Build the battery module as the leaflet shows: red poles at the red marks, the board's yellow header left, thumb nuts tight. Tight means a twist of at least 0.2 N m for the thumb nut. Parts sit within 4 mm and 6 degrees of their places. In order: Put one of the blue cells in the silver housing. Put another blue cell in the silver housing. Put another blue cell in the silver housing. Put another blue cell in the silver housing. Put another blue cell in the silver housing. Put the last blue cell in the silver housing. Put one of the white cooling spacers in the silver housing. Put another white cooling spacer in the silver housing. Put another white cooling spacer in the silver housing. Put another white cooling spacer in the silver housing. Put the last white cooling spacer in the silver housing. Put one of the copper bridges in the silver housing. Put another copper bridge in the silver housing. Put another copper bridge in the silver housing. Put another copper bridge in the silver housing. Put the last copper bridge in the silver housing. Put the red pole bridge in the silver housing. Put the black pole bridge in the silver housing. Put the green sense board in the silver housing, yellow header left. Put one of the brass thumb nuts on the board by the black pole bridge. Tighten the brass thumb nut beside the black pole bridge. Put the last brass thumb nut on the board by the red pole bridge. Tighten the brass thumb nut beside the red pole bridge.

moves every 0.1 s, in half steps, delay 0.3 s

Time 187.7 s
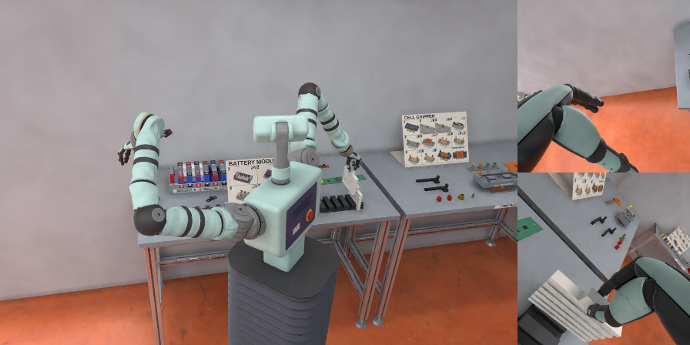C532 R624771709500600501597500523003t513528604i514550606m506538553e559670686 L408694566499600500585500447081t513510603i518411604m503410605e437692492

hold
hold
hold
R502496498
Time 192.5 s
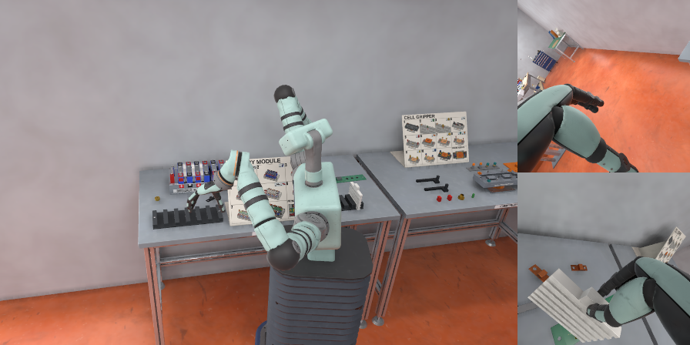C532 R577781764501600500567499574003t514528605i514550606m506538553e535683706 L470712534500600499600500497081t513510603i518411604m503410605e529711484

R403480478500452503500
R402480480500450503500
R401482482499446502500
R401482482499442502500
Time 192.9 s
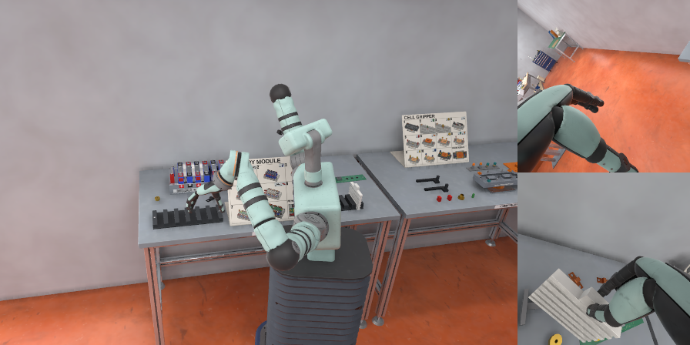C532 R556778760501600501541499591003t514528605i514550606m506538553e532677696 L470712534500600499600500497081t513510603i518411604m503410605e529711483

R402480480499440502500e525482478
R404482480499440502500e528484488
R405482482499440502500e528488498
R408482485500440503500e517494500
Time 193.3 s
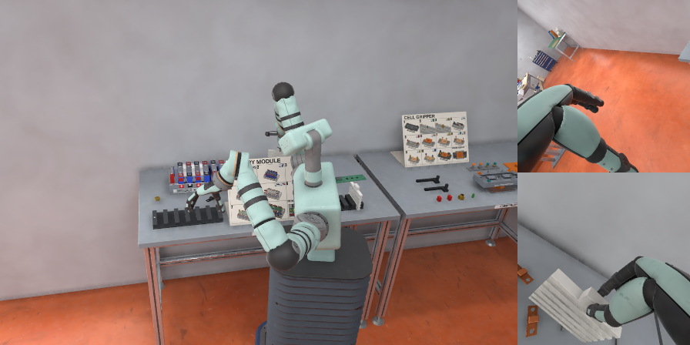C532 R534774756501600501500499600003t514528605i514550606m506538553e535673689 L470712534500600500600500497081t513510603i518411604m503410605e529711483

R409482483500440503500e508500503
R409482483498440503500e504502508
R409480483498440503500e493506510
R408478485499440502500e465512498
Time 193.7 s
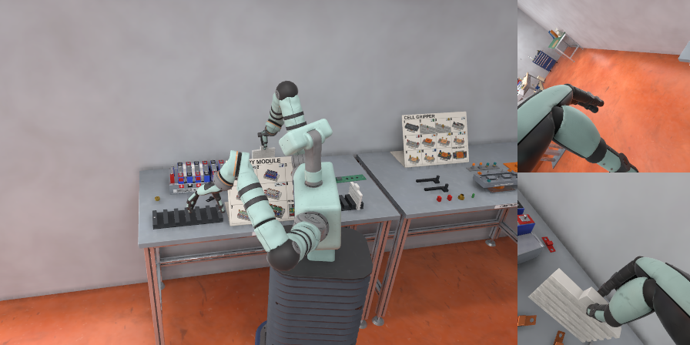C532 R513771753501600501455499589003t514528605i514550606m506538553e538671688 L470712534500600500600500497081t513510603i518411604m503410605e529711483

R408476485499440502500e439520486
R407474483499440502500e430528485
R404468487499442502500e432532486
R405462490499442502500e434538493
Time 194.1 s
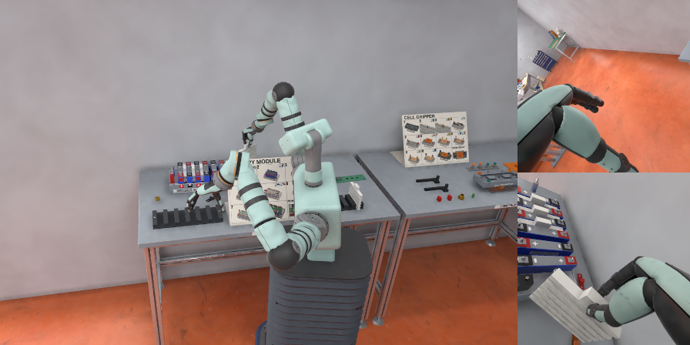C532 R492767749500600501420500560003t514528605i514550606m506538553e530674687 L470712534500600500600500497081t513510603i518411604m503410605e529711483

R406458491499444502500e447538502
R407460493500450503500e455540512
R409472495500456503500e458544522
R414488494500460503500e453552526
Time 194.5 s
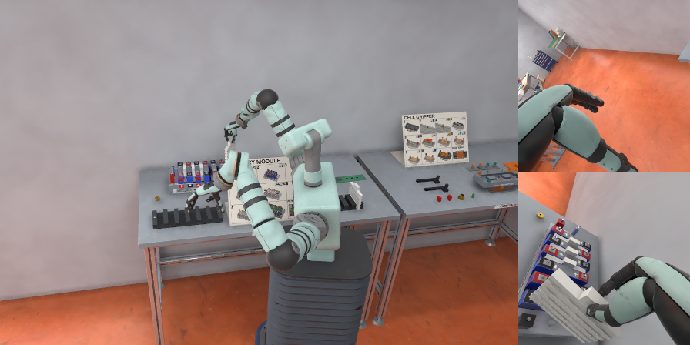C532 R470760746501600500402501521003t514528605i514550606m506538553e516682685 L470712534500600500600500497081t513510603i518411604m503410605e529711483

R436518497500468503500e451558522
R461542500500476503500e456558518
R483544500499484502500e465550512
R494536501499488502500e474538506
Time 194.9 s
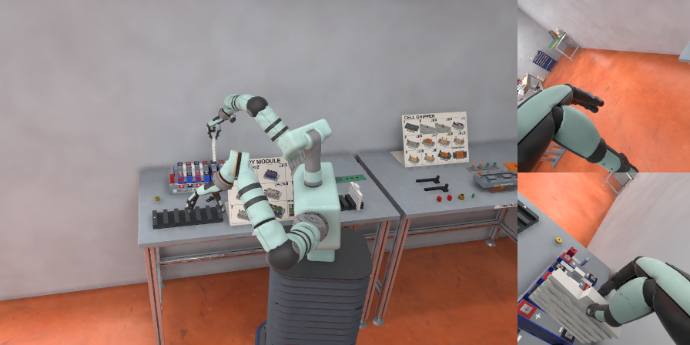C532 R451759745501600500400501490003t514528605i514550606m506538553e505693689 L470712534500600500600500497081t513510603i518411604m503410605e529711483

R500528500e481528503
R503522500e484522499
Re490514498
R503500500
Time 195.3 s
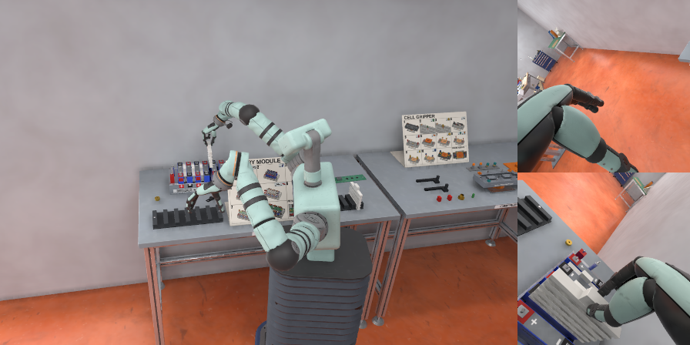C532 R448768745500600500402500481003t514528605i514550606m506538553e499701690 L470712534500600500600500497081t513510603i518411604m503410605e529711483

hold
hold
R504506501499500504500
R505514503500502507500e492514501
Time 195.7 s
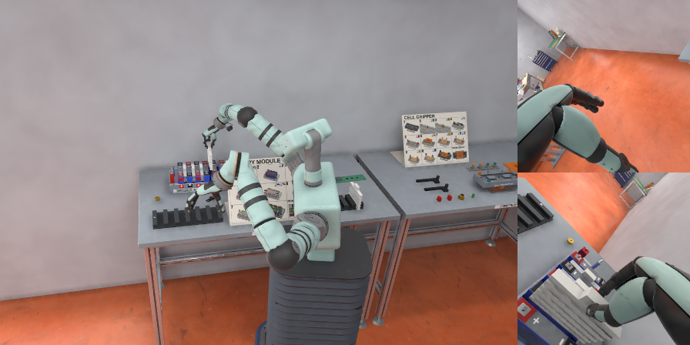C532 R448770745500600500402500481003t514528605i514550606m506538553e498702690 L470712534500600500600500497081t513510603i518411604m503410605e529711483

R503514502501502506500e488518496
R503512500e487518498
R501510498e491514496
R501508498e490516498
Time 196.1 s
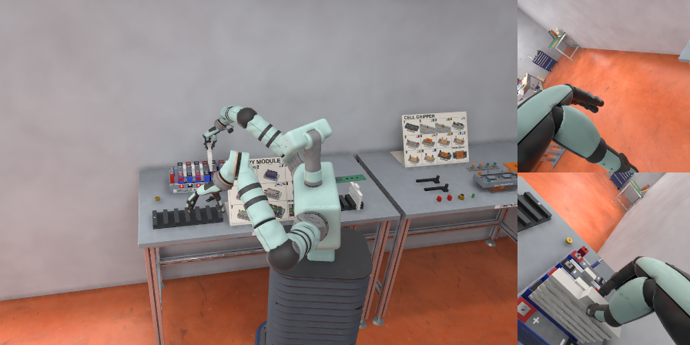C532 R449773746497600500402497482003t514528605i514550606m506538553e497704690 L470712534500600500600500497081t513510603i518411604m503410605e529711483

R503508500e488518499
R503506500e490516498 L503496500
R503508500
R503510500
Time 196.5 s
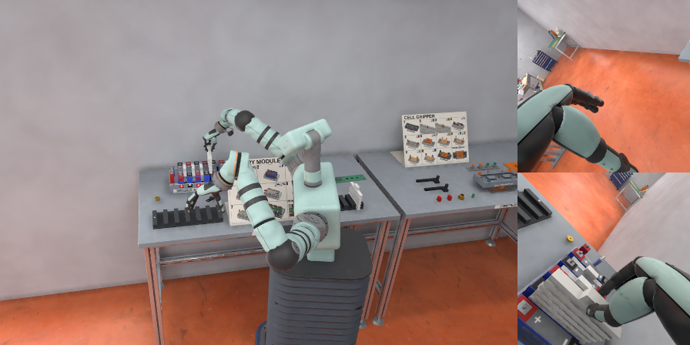C532 R449776746497600500402497482003t514528605i514550606m506538553e495707689 L470712534500600500600500497081t513510603i518411604m503410605e529711483

hold
hold
R503496500
hold
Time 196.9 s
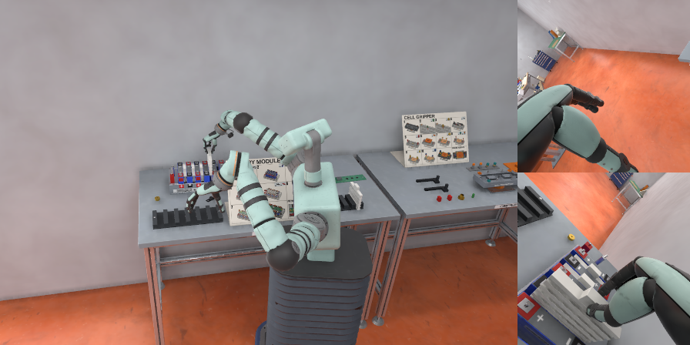C532 R449778746497600500402497482003t514528605i514550606m506538553e494709689 L470712534500600500600500497081t513510603i518411604m503410605e529711483

R503498500497500500500
R502508501494500498500e493520510
R500520503492500497500e488534511
R500524503494500498500e489532509
R503520502497500500500e490526503
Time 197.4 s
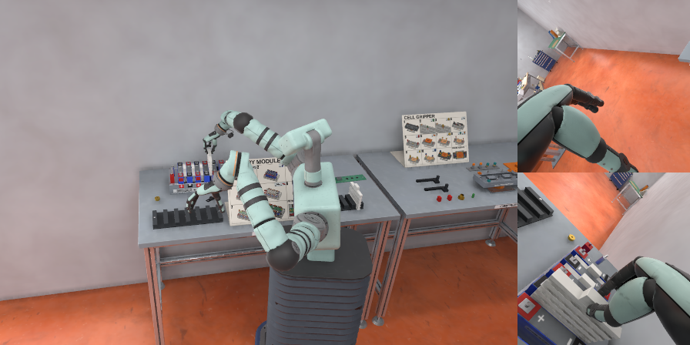C532 R449779746497600498402497482003t514528605i514550606m506538553e493711690 L470712533500600500600500497081t513510603i518411604m503410605e529711483

R504514501e490524498
R503510500
R500504503
R501502506
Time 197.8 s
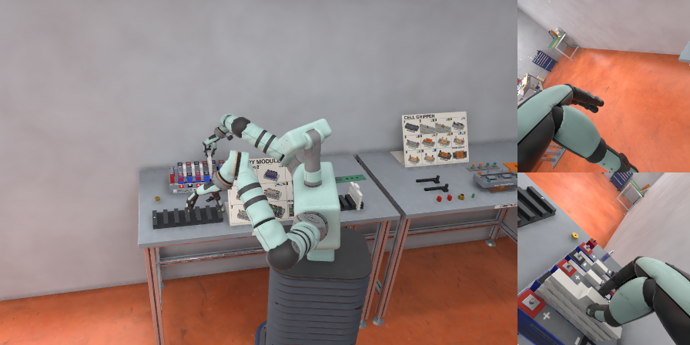C532 R449784746498600495402497482003t514528605i514550606m506538553e491717690 L470712534500600500600500497081t513510603i518411604m503410605e529711483

R501500506
R501502506
R502506504
R503510500
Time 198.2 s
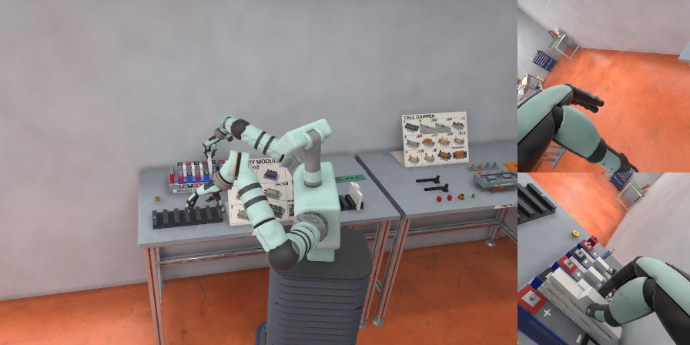C532 R448786747498600495402497482003t514528605i514550606m506538553e491718692 L470712534500600500600500497081t513510603i518411604m503410605e529711483

R503514492504500501500
R504514488508500503500
R504506491506500502500
hold
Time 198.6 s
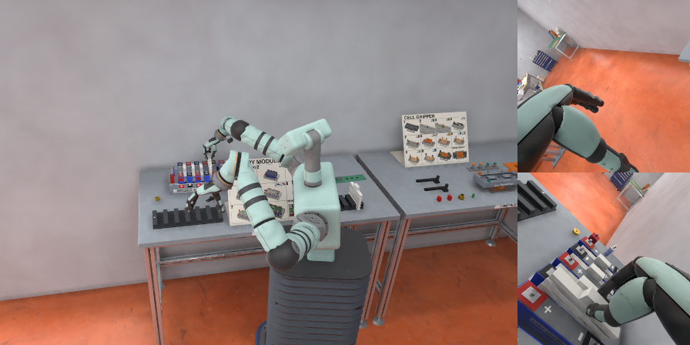C532 R448789747498600496402497482003t514528605i514550606m506538553e490720691 L470712534500600500600500497081t513510603i518411604m503410605e529711483

hold
hold
R502508497502500501500
R503520495504500501500e489522488
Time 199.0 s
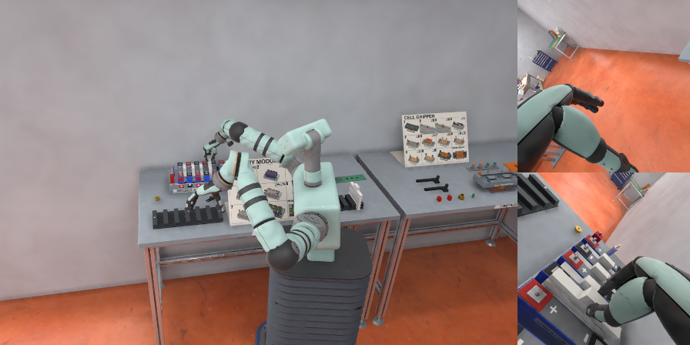C532 R448790746497600499402497482003t514528605i514550606m506538553e489720689 L470712534500600500600500497081t513510603i518411604m503410605e529711483

R502526497e488532486
R501528498e491532496
R503522500e494524501
R503514500
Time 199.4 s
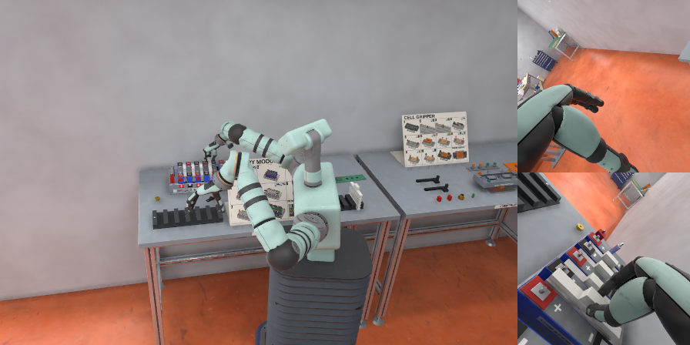C532 R448794746497600501402497482003t514528605i514550606m506538553e488724687 L470712534500600500600500497081t513510603i518411604m503410605e529711483

R503506500
hold
hold
Rt501507498i500492498
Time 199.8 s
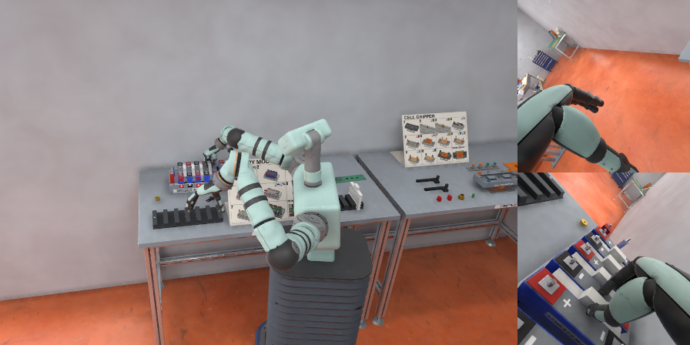C532 R449798746497600501402497482003t514528605i514550606m506538553e487727688 L470712534500600500600500497081t513510603i518411604m503410605e529711483

Rt501500500i500499500
Rt500499500i500501500
Rt500498500i500501500
Rt500498500i500502500
Rt500497500i500502500
Rt500493500i500507499m500499503
Rt499492500i499506499m500499506
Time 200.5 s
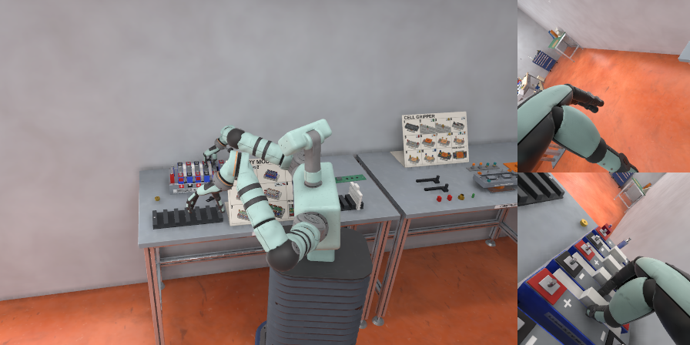C532 R449798746497600501402497482006t514527605i514553606m506538553e487727688 L470712533500600500600500497081t513510603i518411604m503410605e529711483

Rt499492500i499504499m500498506
Rt499493500i499501500m499500505
R502484501m499500504
R502462501m500500502
R510438500t500502500m500500502
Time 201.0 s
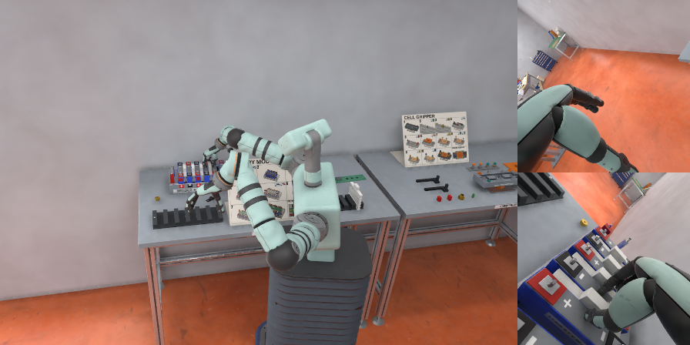C532 R449798746497600501402497482014t513520604i513558605m506536558e487727688 L470712533500600500600500497081t513510603i518411604m503410605e529711483

R520418502t500504500
R541416504m500501501
R569430509
R590454514e526448511
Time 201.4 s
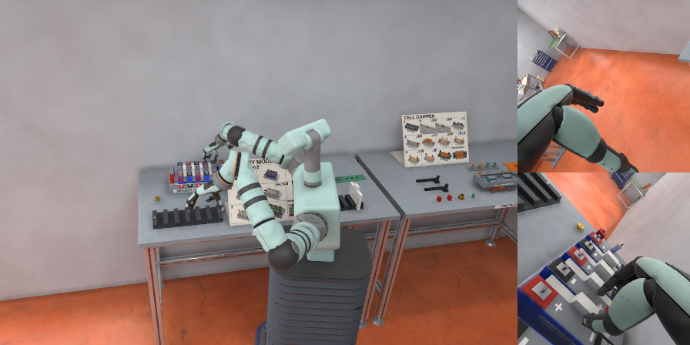C532 R450789746497600501402497482017t513518604i513558605m505536561e489719686 L470712534500600500600500497081t513510603i518411604m503410605e529711483

R603480516e523464519
R608496517e520478524
R608506517500498497500
R608510517
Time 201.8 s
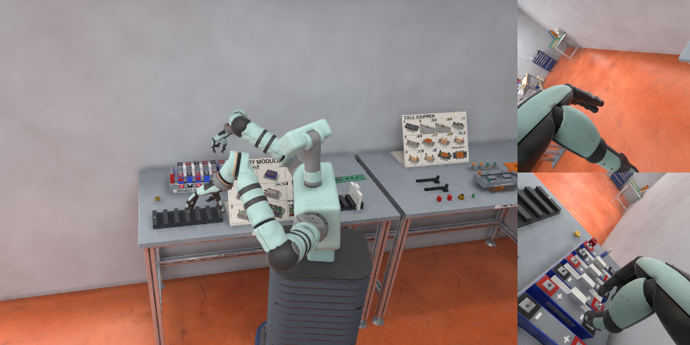C532 R466776748496600501402496482014t513521604i513558605m505537562e494708688 L470712533500600500600500497081t513510603i518411604m503410605e529711483

R609510518
R611508516
R611508516500498497500
R609510515
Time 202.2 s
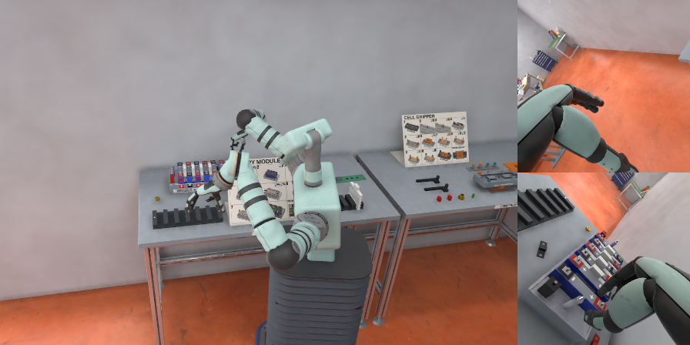C532 R489777751496600501402497481014t513521604i513558605m505537562e499706696 L470712534500600500600500497081t513510603i518411604m503410605e529711483

R610510514
R611508509
R609508501500498497500
R609508491
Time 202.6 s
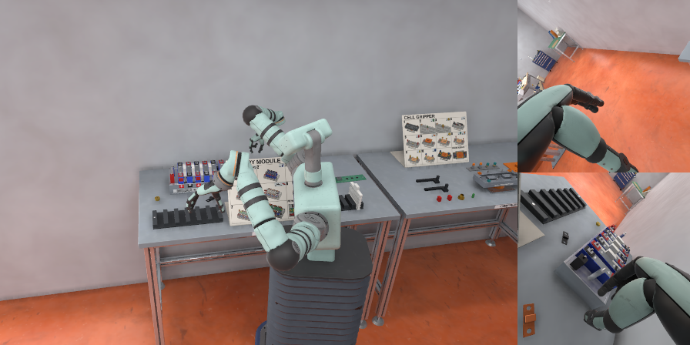C532 R513780754497600501402497481014t513521604i513558605m505537562e506706707 L470712534500600500600500497081t513510603i518411604m503410605e529711483

R609508484
R606506474
R605506466500498497500
R602506462
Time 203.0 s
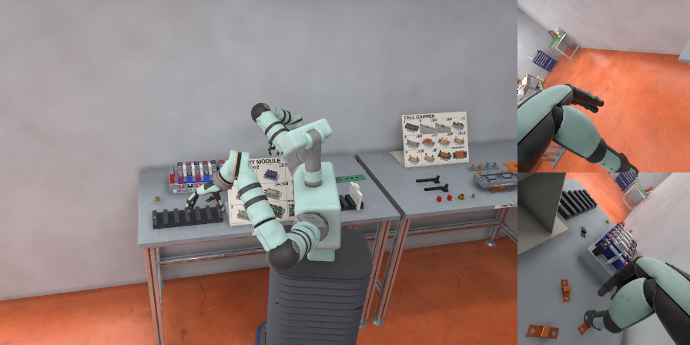C532 R537782754497600501402498480014t513521604i513558605m505537562e516709718 L470712534500600500600500497081t513510603i518411604m503410605e529711483

R600506458
R601506453
R601506456498498499500
R601506456
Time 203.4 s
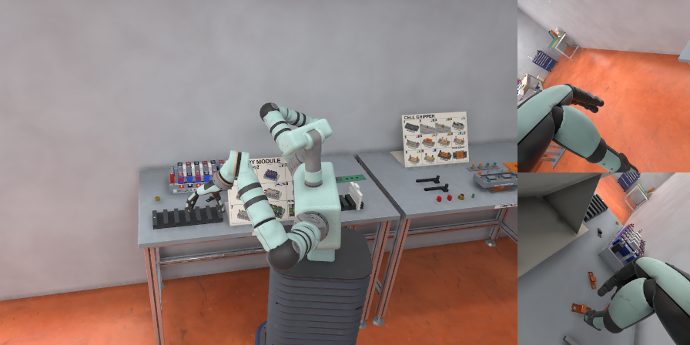C532 R560784746498600501402498479014t513521604i513558605m505537562e526712726 L470712534500600500600500497081t513510603i518411604m503410605e529711483

R601506453500498497500
R600506455
R600506455
R603506455
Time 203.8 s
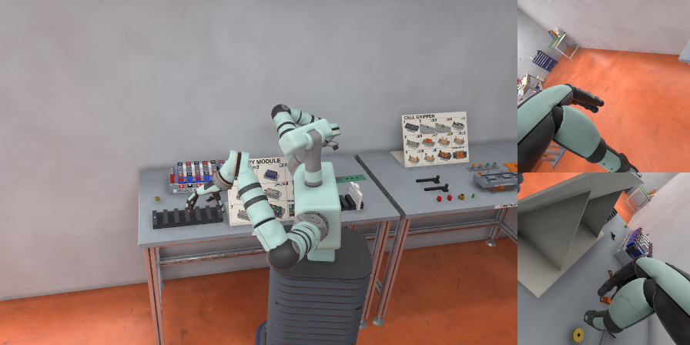C532 R582786736498600501402498479014t513521604i513558605m505537562e542718734 L470712534500600500600500497081t513510603i518411604m503410605e529711483

R601506456500498497500
R600506455
R599506457
R592504459
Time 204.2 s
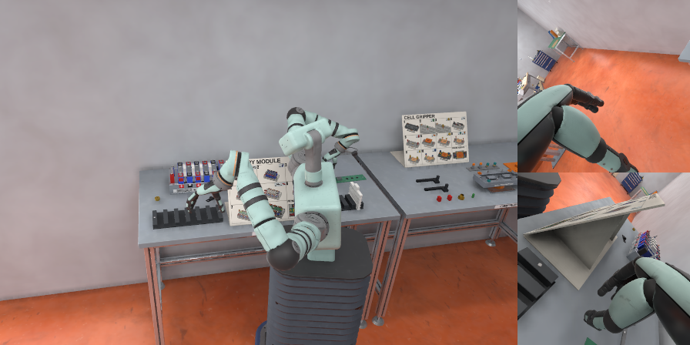C532 R604788725498600500402498478014t513521604i513558605m505537562e562722737 L470712534500600500600500497081t513510603i518411604m503410605e529711484

R581502464
R567502471
R553502476
R535500485
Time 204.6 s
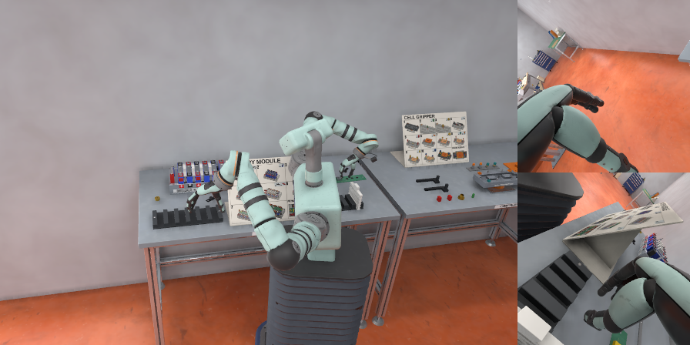C532 R624790716498600500403498477014t513521604i513558605m505537562e581726734 L470712534500600500600500497081t513510603i518411604m503410605e529711484

R515498493
R504498498500500497500
hold
hold
